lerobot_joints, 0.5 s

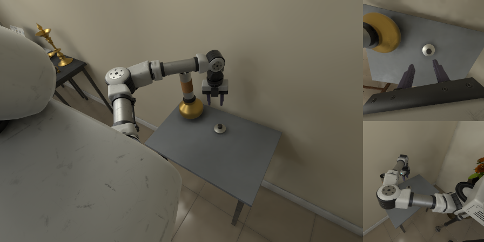R joints -51 98 93 102 82 86 109, 746 -3 200, 0 0 -100, 35 -94 0, 46. Torso joints 674. Base. Camera 192 -253 807, 49 43 -76, 50 -85 -16
{"j1.pos": -50.7, "j2.pos": 98.4, "j3.pos": 92.5, "j4.pos": 102.0, "j5.pos": 82.3, "j6.pos": 86.0, "j7.pos": 109.0, "grip.pos": 42, "t1.pos": 673.5, "forward.pos": 0.0, "left.pos": 0.0, "turn_left.pos": 0.0}

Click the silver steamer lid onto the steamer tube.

{"j1.pos": -47.2, "j2.pos": 90.4, "j3.pos": 102.5, "j4.pos": 101.9, "j5.pos": 92.2, "j6.pos": 77.7, "j7.pos": 105.0, "grip.pos": 42, "t1.pos": 673.5, "forward.pos": 0.0, "left.pos": 0.0, "turn_left.pos": 0.0}
